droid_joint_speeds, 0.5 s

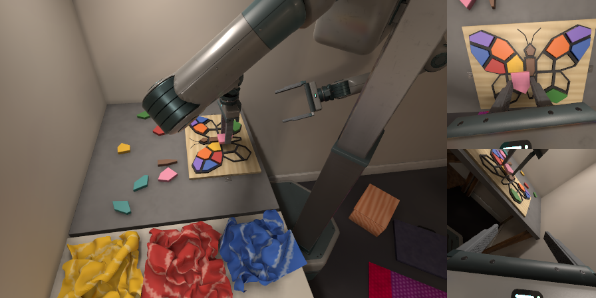R joints -46 23 -25 116 118 -1 13, 233 -85 57, 74 54 -41, 65 -39 66, 128. L joints 31 54 -85 129 36 -80 -48, 301 247 49, 0 0 -100, 80 -60 1, 47. Torso joints 927. Base. Camera -126 853 691, 42 -59 -69, -78 -62 5

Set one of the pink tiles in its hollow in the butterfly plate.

[0.00, 0.00, 0.00, 0.00, 0.00, 0.00, 0.00, 0.00, -0.05, -0.01, -0.03, -0.02, -0.06, 0.03, -0.01, 0.69, 0.000, 0.000, 0.000, 0.000]
